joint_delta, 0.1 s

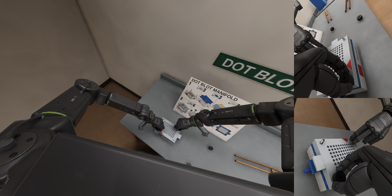R joints 85 38 -147 98 -15 16 62, 361 -159 77, 1 0 -100, -18 98 0, 18, tips 14 23 105, 20 53 106, 5 54 105, -8 34 55, -18 33 49. L joints 62 29 -114 102 -120 25 170, 330 -9 77, 0 0 -100, 5 100 0, 18, tips 12 -25 104, 20 -55 105, 6 -57 106, -8 -34 54, -18 -33 49. Torso joints 872. Base. Camera 123 15 749, 54 12 -83, 22 -98 0

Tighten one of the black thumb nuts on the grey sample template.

R480543522544543391541485t500513496i499493498m500496498r500500498l500500499 L531465482448765527163485t501493498i499504499m500505498r500500498l501499498 B500500500
